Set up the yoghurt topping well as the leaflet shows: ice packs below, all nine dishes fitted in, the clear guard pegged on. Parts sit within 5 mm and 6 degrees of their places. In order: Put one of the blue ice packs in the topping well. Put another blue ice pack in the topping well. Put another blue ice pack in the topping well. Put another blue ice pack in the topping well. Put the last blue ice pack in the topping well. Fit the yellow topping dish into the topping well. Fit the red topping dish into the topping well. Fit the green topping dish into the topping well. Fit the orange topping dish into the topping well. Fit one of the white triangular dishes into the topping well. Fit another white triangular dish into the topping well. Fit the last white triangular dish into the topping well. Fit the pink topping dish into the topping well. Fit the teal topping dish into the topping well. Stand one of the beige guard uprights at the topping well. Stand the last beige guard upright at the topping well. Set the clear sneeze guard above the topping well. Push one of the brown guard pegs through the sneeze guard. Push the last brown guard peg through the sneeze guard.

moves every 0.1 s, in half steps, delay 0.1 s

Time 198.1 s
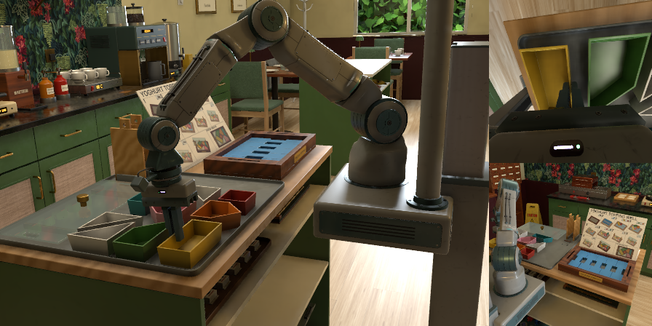C516 R457611507509600497408509538003e510503552

R500496500
R500478500
R501454502
R504428512498502501500
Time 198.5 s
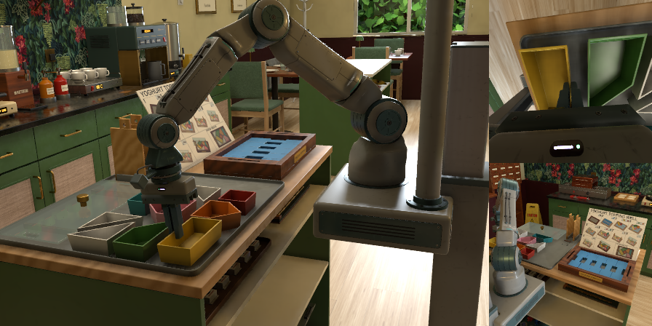C516 R458607507509600497408509538003e511501552

R509416529498504501500
R517440563499508498500
R527474590501514497500
R531494603499516498500
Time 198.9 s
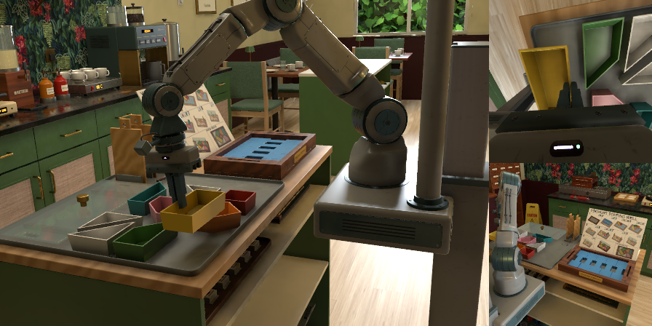C516 R461595519508600496410509544003e520491561

R534498604500514500500
R532498605502514499500
R532498605502514499500
R532496605500514500500
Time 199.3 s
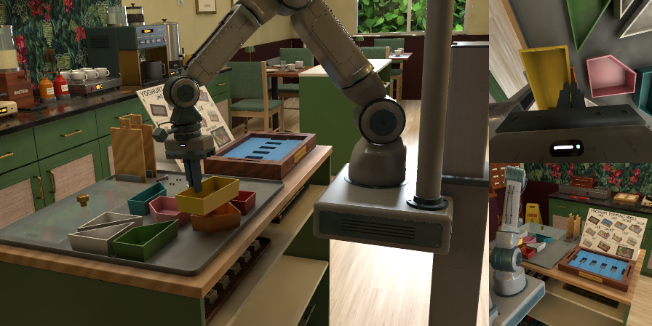C516 R468595542508600495416509553003e529484570

R532496605500514500500
R531498603499514498500
R531498603499514498500
R532498605500516500500
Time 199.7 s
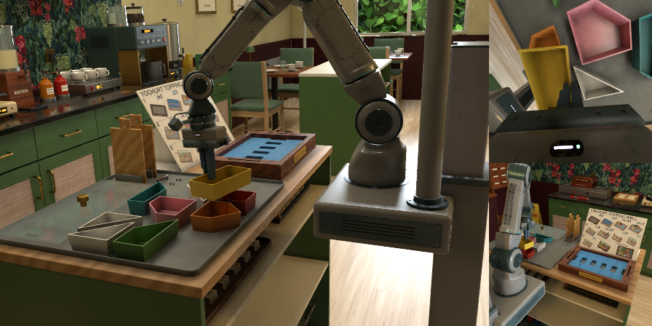C516 R475594564507600494422510562003e537479579

R534498604502516499500
R531498603502514499500
R530498604500514500500
R532498605500514500500
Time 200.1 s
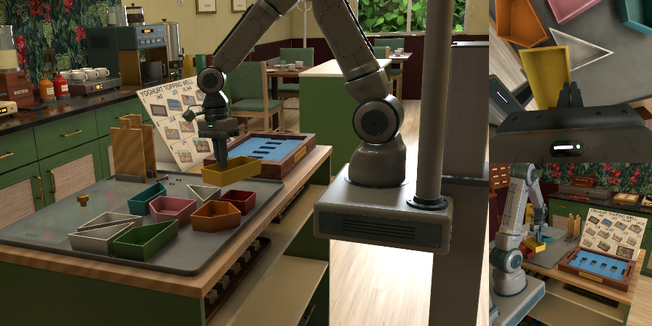C516 R482594587506600493429509570003e543477585

R532498605500514500500
R531498603500514500500
R531498603500514500500
R531498603500514500500
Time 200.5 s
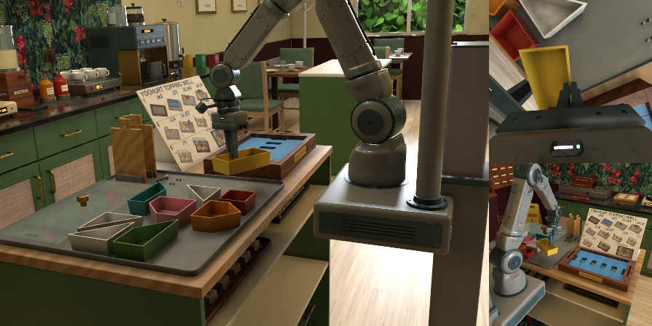C516 R490594610505600492437509577003e547477592

R531498603501516497500
R531498603501516497500
R531500603500514500500
R532498605500514500500
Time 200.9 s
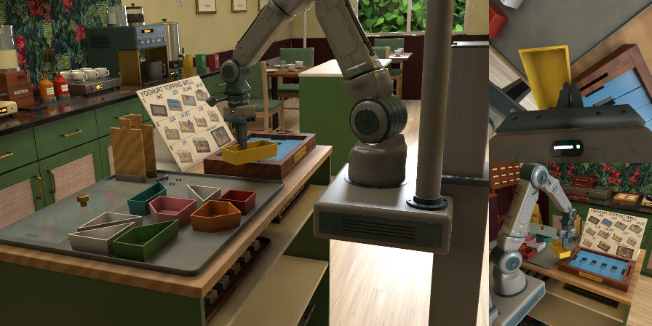C516 R497594632505600492446510584003e549479600

R532498605500514500500
R531500606500514500500
R531500601500514500500
R529500593500514500500
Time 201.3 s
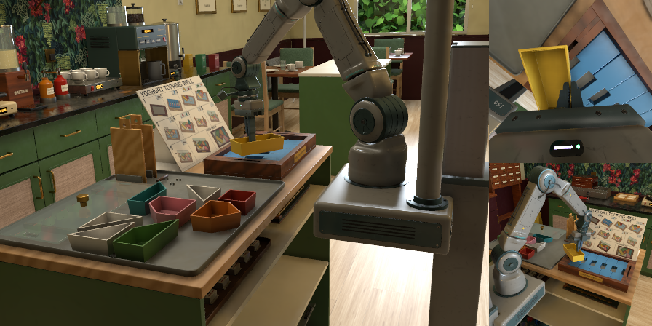C516 R504594655504599491456510589003e550483610

R524502580502512499500
R517510554502508499500
R509518527
R502514508
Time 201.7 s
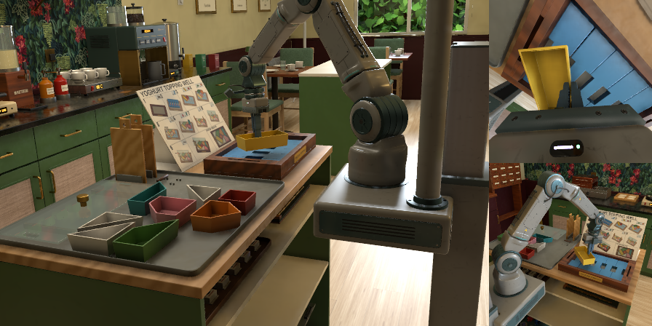C516 R508596668504600491461510592003e549487617

R500504500
hold
hold
R501514497503500501500
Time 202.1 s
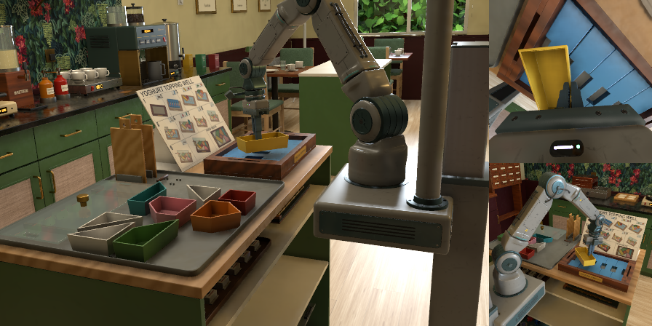C516 R508596668504600491461510592003e549487617

R503528496505500502500
R504532498
R502526499
R500516500
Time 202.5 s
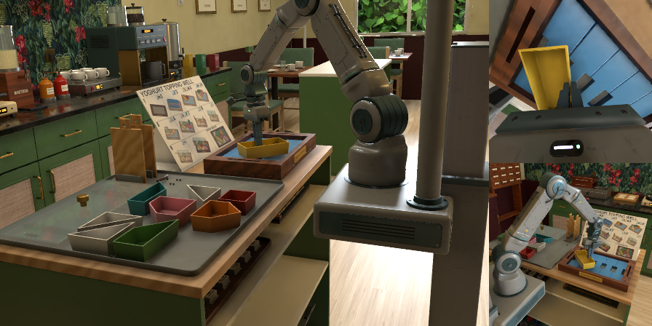C516 R508603668503600494461507592003e548489618

hold
hold
hold
R500500500500502500510
hold
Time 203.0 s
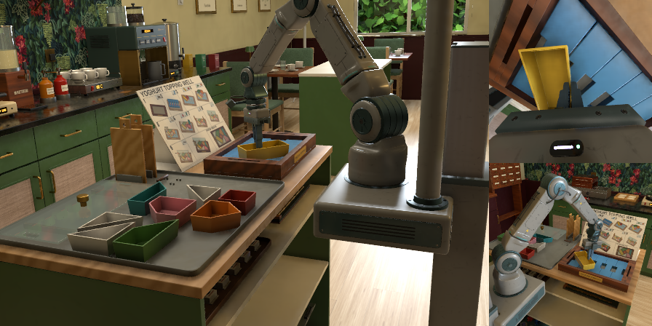C516 R508603668503600494462507592012e548489618

R500500500500500500500
hold
R500488500
R499466498
R496452479500496500500
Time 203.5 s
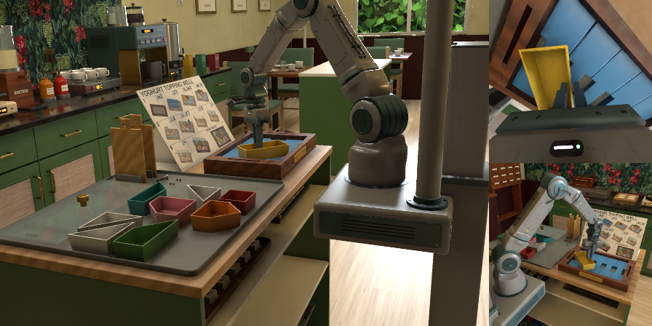C516 R508602668503600494462507592013e549488617

R488452447500488500500
R480466418500482500500
R475484400499478498500
R474498394497476499500
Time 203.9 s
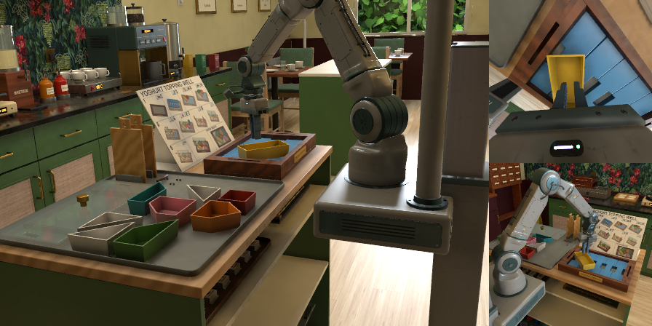C516 R505593655504600494453507588013e551481607

R473504392497476499500
R474506394500476500500
R473506392500476500500
R473508392497478499500
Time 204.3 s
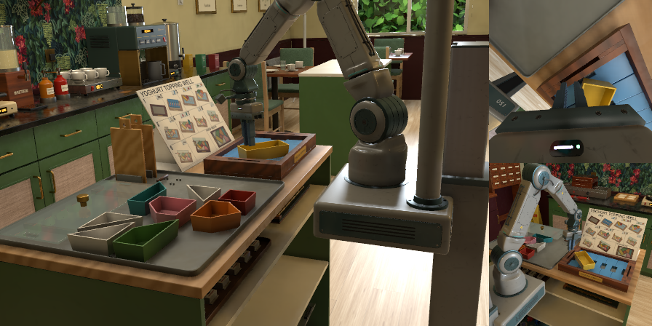C516 R499594631505600495437507578013e550478597

R474508394497476499500
R474508394498476501500
R475508391500476500500
R474510394499478498500
